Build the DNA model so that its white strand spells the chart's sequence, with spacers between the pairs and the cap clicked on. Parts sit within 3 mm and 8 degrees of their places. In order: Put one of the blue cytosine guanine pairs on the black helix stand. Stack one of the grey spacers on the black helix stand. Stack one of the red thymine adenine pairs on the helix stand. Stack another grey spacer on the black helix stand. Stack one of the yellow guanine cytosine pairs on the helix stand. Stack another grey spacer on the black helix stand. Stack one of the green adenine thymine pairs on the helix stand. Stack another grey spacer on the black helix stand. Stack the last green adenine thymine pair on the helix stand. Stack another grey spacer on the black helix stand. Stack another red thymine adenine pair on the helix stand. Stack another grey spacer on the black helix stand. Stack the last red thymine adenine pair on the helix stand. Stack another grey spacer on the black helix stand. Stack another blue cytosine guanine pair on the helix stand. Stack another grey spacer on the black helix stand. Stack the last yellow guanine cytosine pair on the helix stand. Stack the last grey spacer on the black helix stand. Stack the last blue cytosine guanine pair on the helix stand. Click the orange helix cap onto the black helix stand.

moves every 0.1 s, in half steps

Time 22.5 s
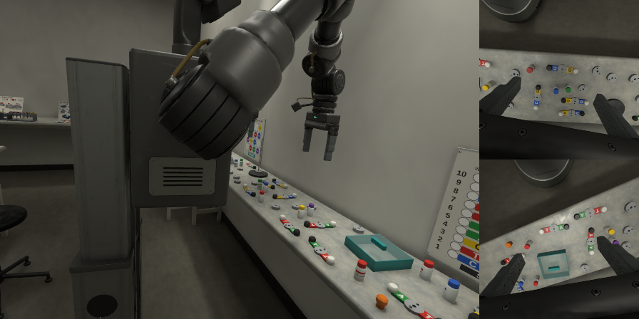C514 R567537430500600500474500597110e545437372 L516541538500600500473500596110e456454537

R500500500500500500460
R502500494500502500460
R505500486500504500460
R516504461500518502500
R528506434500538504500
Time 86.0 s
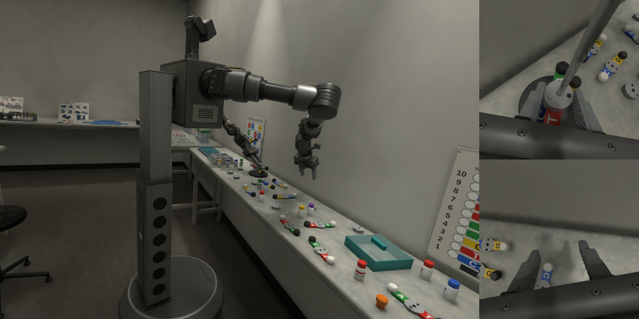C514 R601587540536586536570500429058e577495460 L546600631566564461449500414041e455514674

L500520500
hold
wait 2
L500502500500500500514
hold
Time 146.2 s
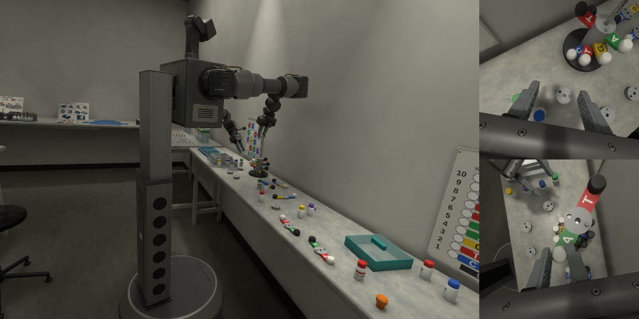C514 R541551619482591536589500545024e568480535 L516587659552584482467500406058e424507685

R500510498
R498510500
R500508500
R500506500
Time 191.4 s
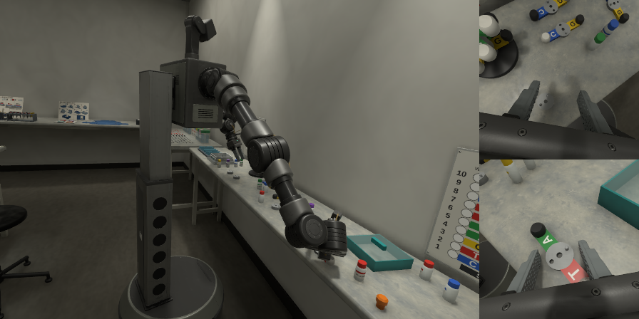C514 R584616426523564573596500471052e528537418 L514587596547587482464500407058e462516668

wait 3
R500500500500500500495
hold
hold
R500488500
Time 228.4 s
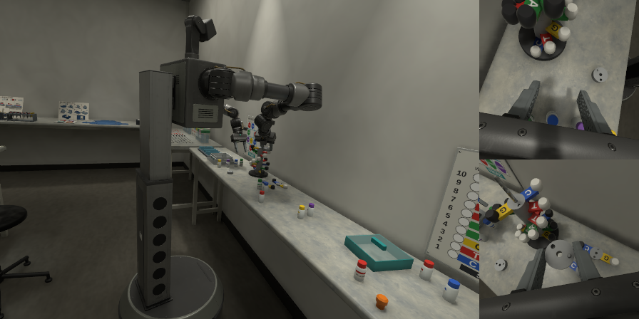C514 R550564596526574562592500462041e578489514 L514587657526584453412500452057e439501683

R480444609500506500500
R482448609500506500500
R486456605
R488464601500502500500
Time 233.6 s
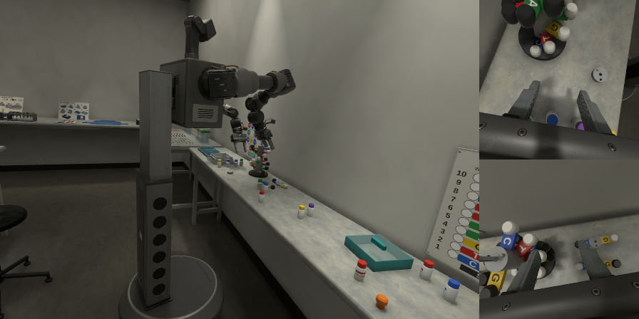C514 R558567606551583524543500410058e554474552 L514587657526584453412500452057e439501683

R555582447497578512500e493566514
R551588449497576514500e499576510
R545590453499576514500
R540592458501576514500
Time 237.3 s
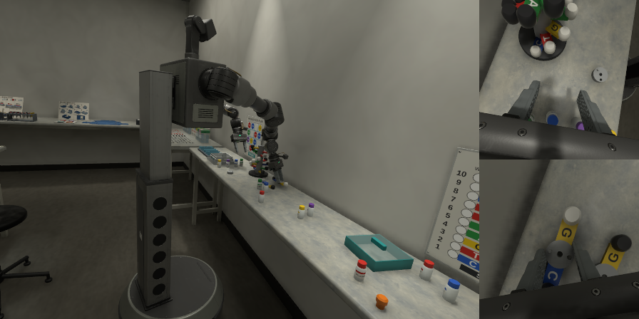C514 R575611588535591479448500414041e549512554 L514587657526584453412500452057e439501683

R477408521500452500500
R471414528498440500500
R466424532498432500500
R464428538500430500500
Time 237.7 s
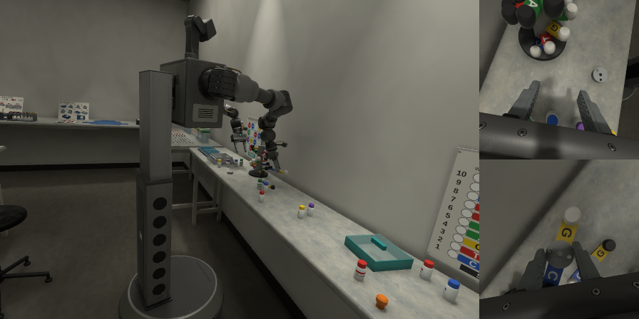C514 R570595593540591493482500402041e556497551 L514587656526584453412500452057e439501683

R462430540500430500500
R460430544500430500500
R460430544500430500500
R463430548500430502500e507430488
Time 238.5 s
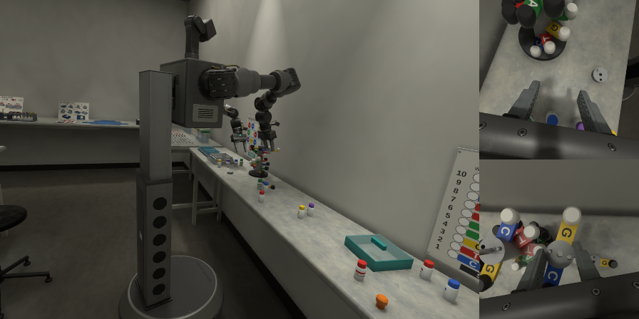C514 R556568611530591528569499427041e559472546 L514587656526584453412500452057e439501683

R469436550500434500500
R471438548502440500500
R474446543500452500500
R476452539500466502500
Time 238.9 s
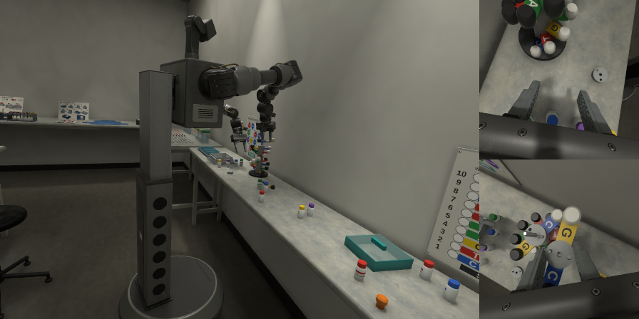C514 R551556620517591537591499460041e559464544 L514587656526584453412500452057e439501683

R482466533500482502500
R487480521500492500500
R495492510
hold
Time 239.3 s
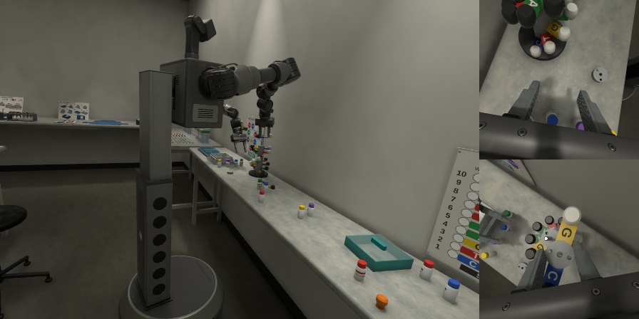C514 R548552625513591538595500468041e557462545 L514587657526584453412500452057e439501683

hold
hold
R498500504
R497500510
R493500518
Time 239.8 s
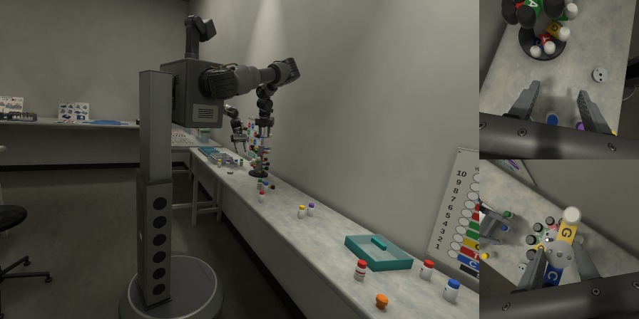C514 R548551625513591538595500468041e556462546 L514587656526584453412500452057e439501683

R493502524
R491502527
R491504527
R493504522
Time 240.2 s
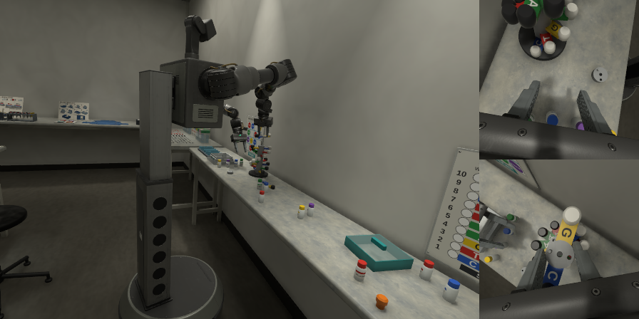C514 R546552630513592538595500468041e554463550 L514587657526584453412500452057e439501683

R495506516
R498508508
R500512502e496502504
R500516500
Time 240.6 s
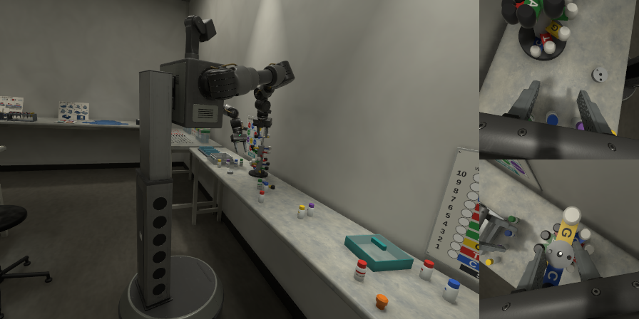C514 R546554633513591538595500468041e552465552 L514587657526584453412500452057e439501683

R500516500
R498512500
hold
hold
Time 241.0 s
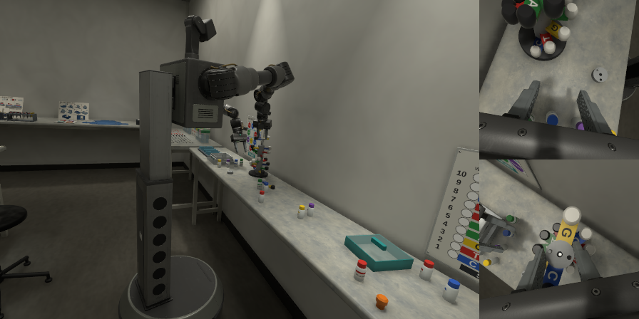C514 R546556633513591538595500468041e552466553 L514587656526584453412500452057e439501683

hold
R500508500
R500516500
R500530500
R500540500
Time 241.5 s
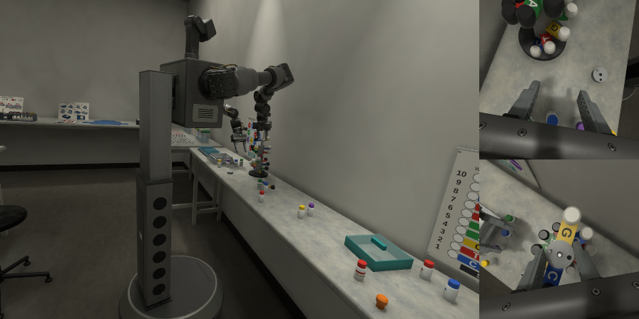C514 R546559633513591538595500468041e552468553 L514587656526584453412500452057e439501683

R500538500
R500530500
R500518500
R500514500
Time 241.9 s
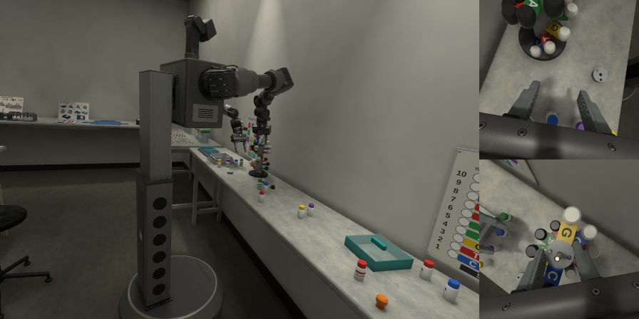C514 R546565633513591538595500468041e552472554 L514587656526584453412500452057e439501683

R500508500
hold
hold
R500502500500500500514
hold
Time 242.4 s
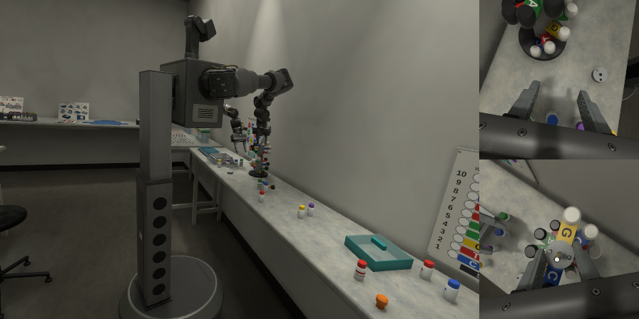C514 R546566633513591538595500468041e552473554 L514587656526584453412500452057e439501683

hold
hold
hold
hold
R500492496
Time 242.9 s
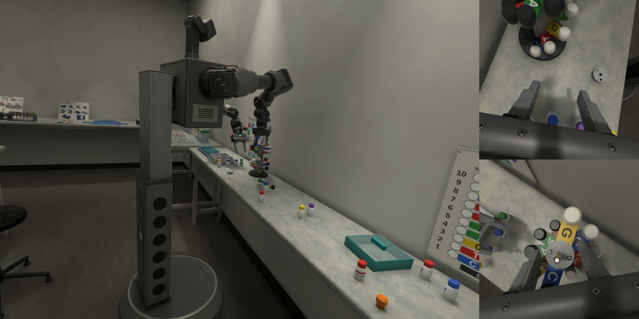C514 R546566633513591538595500468055e552473554 L514587656526584453412500452057e439501683

R497480490
R493464482
R488450471
R475450453502500500500
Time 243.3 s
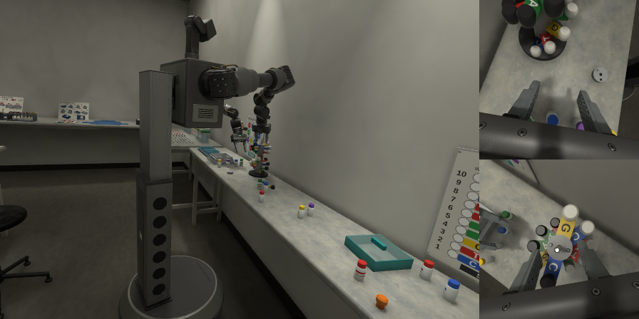C514 R544561630513591538595500468055e554468552 L514587657526584453412500452057e439501683

R456468434506500500500
R438498427514500497503e519482473
R424530434522502493500
R417556455526502491500
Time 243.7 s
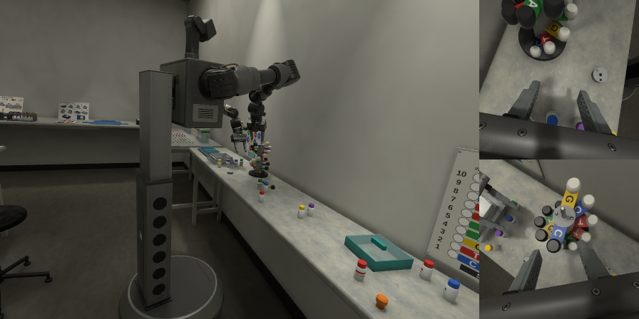C514 R534559617516588546594500467055e557464546 L514587656526584453412500452057e439501683

R415578479526502491500
R420590500526502491500
R423598514524502493500e461624556
R427598520522502493500e466654534
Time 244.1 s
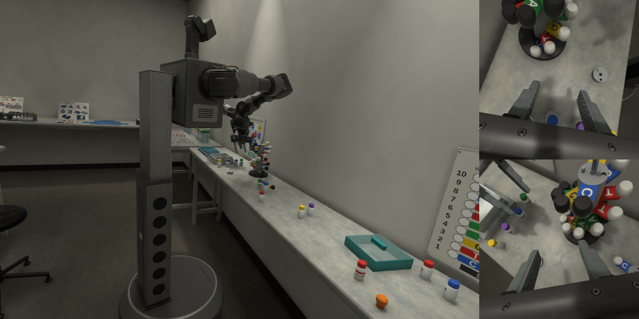C514 R519575616522578559594500466058e551482556 L514587657526584453412500452057e439501683

R429602524522502493500e470678510
R433602524520502493500e469674492
R437600522518502493500e461646488
R443592517516502493500e456608494
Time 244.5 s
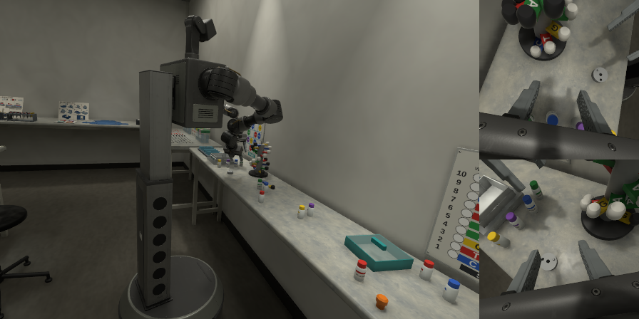C514 R506594620526569568593500464058e545513557 L514587656526584453412500452057e439501683

R451578511512502495500e456576500
R462558506e464548504
R474540503e474532501
R486522501e486518501
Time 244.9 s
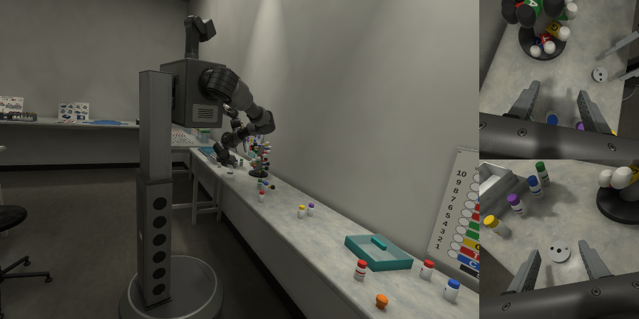C514 R497606622528565571593500463058e538525557 L514587657526584453412500452057e439501683

R496510500e496506500
hold
hold
hold
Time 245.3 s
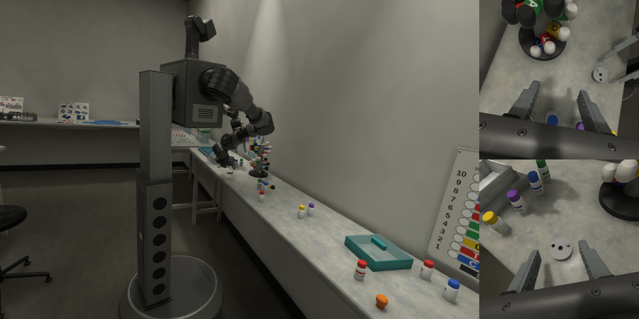C514 R497608622528565571593500464058e537526557 L514587656526584453412500452057e439501683

R502506508e498502500
R507514516e494508498
R509524522e492516496
R509530522500502498500e488524495
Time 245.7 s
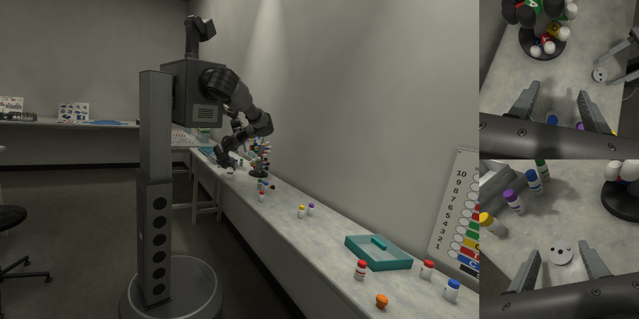C514 R498611625528565571593500463058e536527556 L514587656526584453412500452057e439501683

R507528516e490524493
R505522510502502500500e492520492
R502516502e498514492
R500514500500500500478e498514494
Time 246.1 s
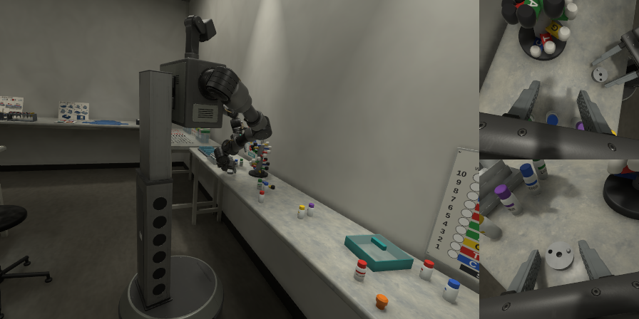C514 R499615627529564571593500462058e534531555 L514587657526584453412500452057e439501683

Re500512492
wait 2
R500500500
hold
R500500500500500500494
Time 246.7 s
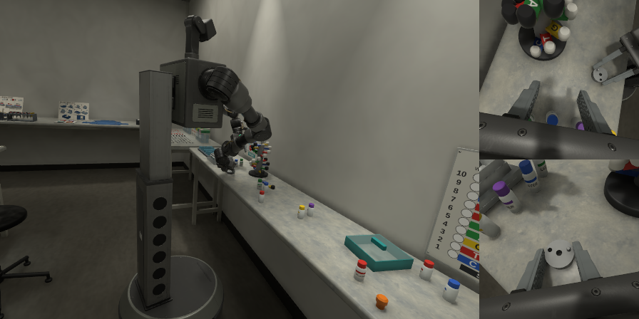C514 R499616627529564571593500463041e534533554 L514587656526584453412500452057e439501683

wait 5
Re496492508
Re493482516
R500494500
R498482500
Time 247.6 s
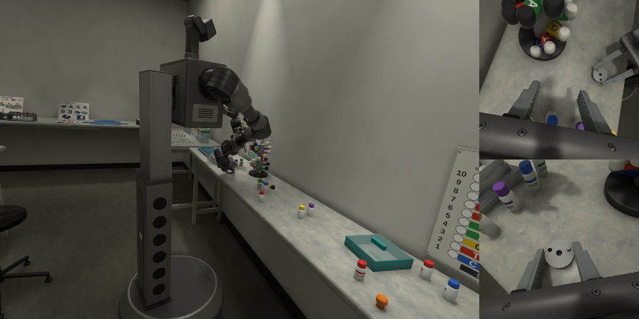C514 R499616627529564571593500463041e533531556 L514587656526584453412500452057e439501683

R500458500
R502428500
R508402502
R512388501
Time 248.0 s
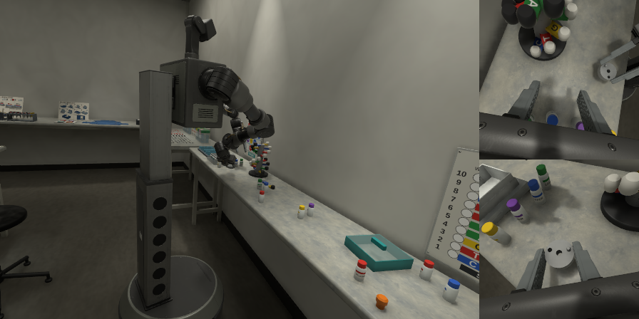C514 R499604627529565571593500463041e539528554 L514587656526584453412500452057e439501683

R520380505e542510462
R528378506502498500500
R541380510
R553386509500498500500
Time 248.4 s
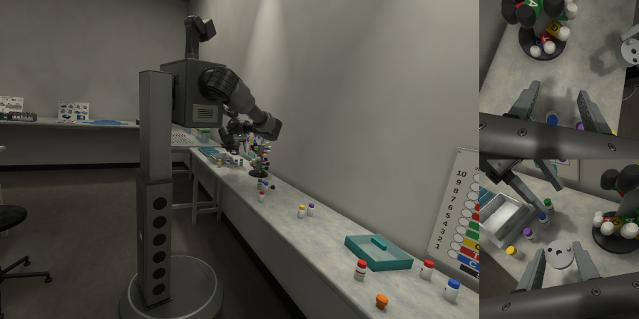C514 R504581628527564572593500464041e545532546 L514587657526584453412500452057e439501683

R565392508
R575400510500498500500e510488499
R583410509500498498500e550428507
R595420511500498498500e586380495
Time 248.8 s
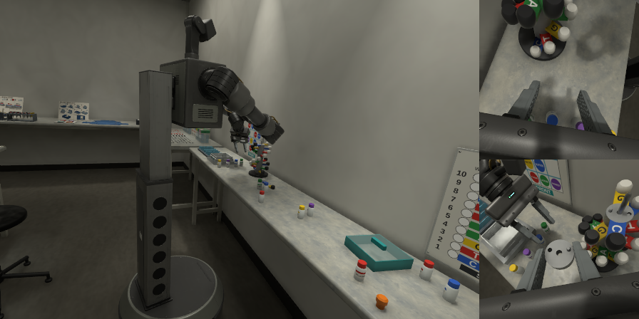C514 R517561630526564572594500466041e548531543 L514587656526584453412500452057e439501683

R601438506500498500500e588388469
R602456504
R594472503500496500500
R580484506
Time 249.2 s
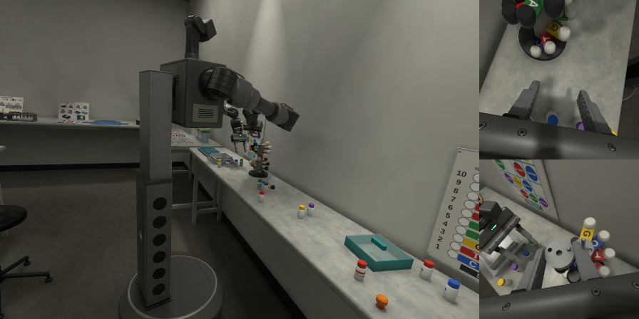C514 R536552631526564572594500467041e562516536 L514587656526584453412500452057e439501683

R561492509
R538498508
R522498505
hold
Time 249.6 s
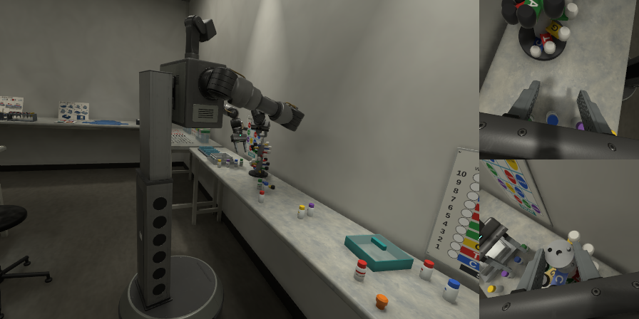C514 R545551632525564572595500468041e566515531 L514587657526584453412500452057e439501683

hold
R500500500
hold
hold
R498504500
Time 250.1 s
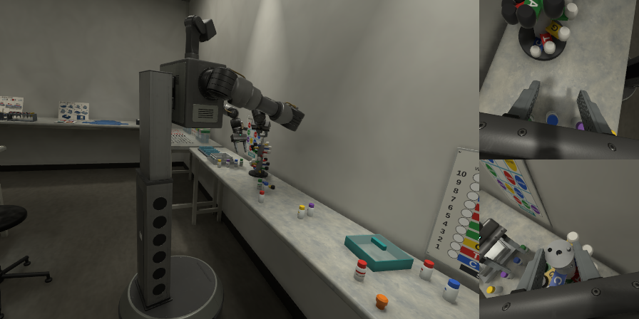C514 R546551633525564572595500468041e566515531 L514587656526584453412500452057e439501683

R498506500498500502500
R500510498
R500512500
R500518500
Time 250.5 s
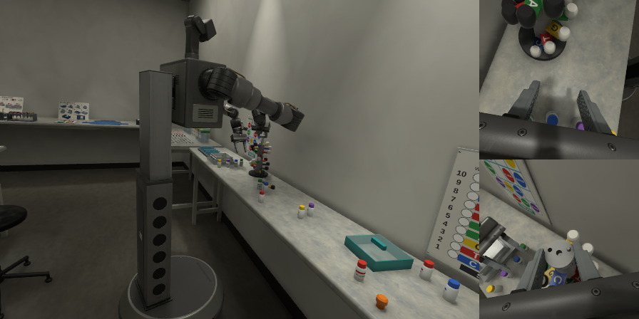C514 R546553633525565572595500468041e565516531 L514587656526584453412500452057e439501683

R500520500
R500514498
hold
R500502500
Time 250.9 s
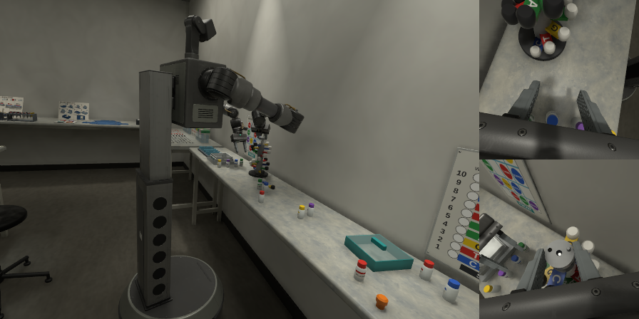C514 R546555632525565572595500467041e565517530 L514587656526584453412500452057e439501683

hold
hold
R500510500
R500522500
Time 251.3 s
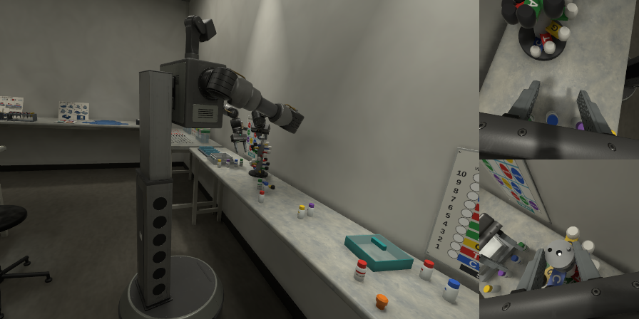C514 R546556633525565572595500468041e565518530 L514587656526584453412500452057e439501683

R500532500
R500532500
R500530500
R500522500
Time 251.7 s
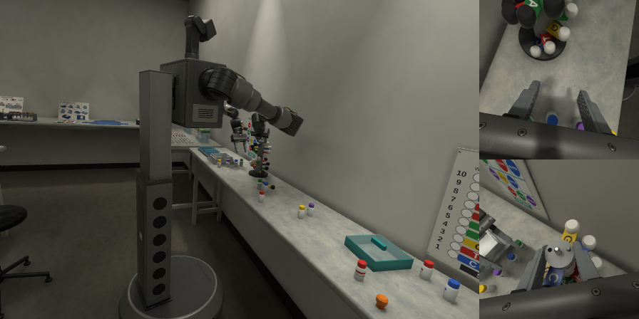C514 R546562633525565572595500468041e565521528 L514587656526584453412500452057e439501683

R500512498
hold
hold
R500502500500500500514
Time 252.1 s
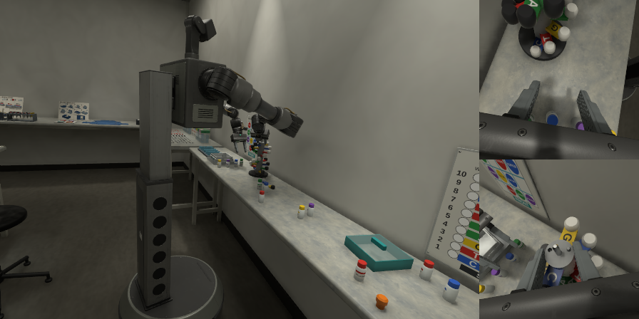C514 R546563632525565572595500468041e564522528 L514587656526584453412500452057e439501683

hold
hold
hold
R500498498
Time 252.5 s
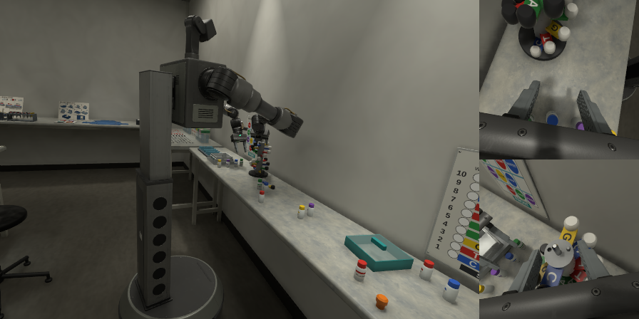C514 R546564633525565572595500468055e564522528 L514587656526584453412500452057e439501683

R495490490 L500498500
R493480478 L500498496
R488468463 L496508472498498500500
R489460447 L493520440498494498500
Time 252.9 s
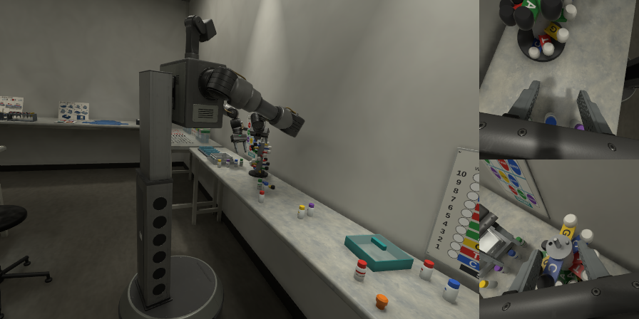C514 R544560628525565572595500468055e566521526 L514588654526584452413500452057e439502683

R502466424 L491532410496488498500
R519482405500502500503 L494536394494484496500
R534500392498504500500 L500538388494482494500
R544512385496510502500 L506538386494480494500e497552486
